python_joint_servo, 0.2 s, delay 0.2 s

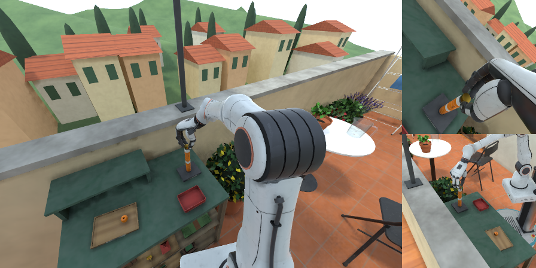R joints 1 11 106 26 46 -79, 639 95 1001, 0 -1 -100, 76 65 0, 18, tips 22 46 176, 33 87 178, 8 85 178, -15 61 80, -31 59 72. Torso joints 488. Base. Camera 26 140 1566, 77 -15 -62, -20 -98 0
arm.servo_j([0.015, 0.199, 1.850, 0.457, 0.807, -1.376])
arm.gripper.move(0.018)
arm.move_thumb(0.022, 0.046, 0.176)
arm.move_index(0.033, 0.087, 0.178)
arm.move_middle(0.008, 0.085, 0.178)
arm.move_ring(-0.015, 0.061, 0.080)
arm.move_little(-0.031, 0.059, 0.072)
torso.move(0.488)
base.move(0.000, 0.000, 0.000)

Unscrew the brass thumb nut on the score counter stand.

arm.servo_j([0.072, 0.413, 1.557, 0.318, 1.372, -2.085])
arm.gripper.move(0.003)
arm.move_thumb(0.021, 0.057, 0.173)
arm.move_index(0.032, 0.079, 0.176)
arm.move_middle(0.008, 0.078, 0.175)
arm.move_ring(-0.015, 0.061, 0.079)
